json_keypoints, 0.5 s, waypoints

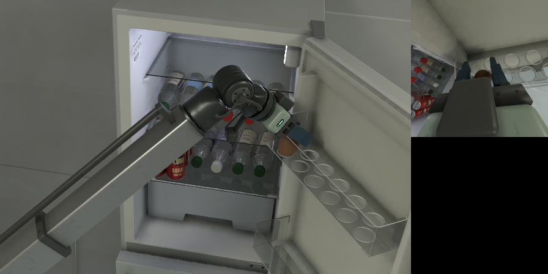R 1083 -292 1576, 76 -16 -63, -21 -98 0, 47. Camera 292 -1008 2223, 51 67 -54, 82 -58 5
{"arm": {"points": [992.3, -273.2, 1652.4, 1090.2, -259.5, 1576.6, 1076.2, -325.1, 1576.4]}}

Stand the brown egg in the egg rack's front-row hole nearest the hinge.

{"arm": {"points": [971.1, -268.9, 1672.7, 1064.9, -274.8, 1596.9, 1059.2, -301.3, 1596.8]}}
